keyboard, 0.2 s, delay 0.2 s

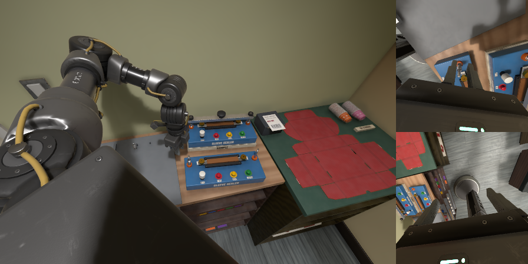R 427 229 -16, 0 100 0, 23 0 -97, 110. L -79 597 427, 1 100 0, 41 0 91, 24. Head 40 49. Camera 1594, 0 75 66, 100 0 0

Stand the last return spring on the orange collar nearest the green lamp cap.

L> a40 f8 w17 e7 z9
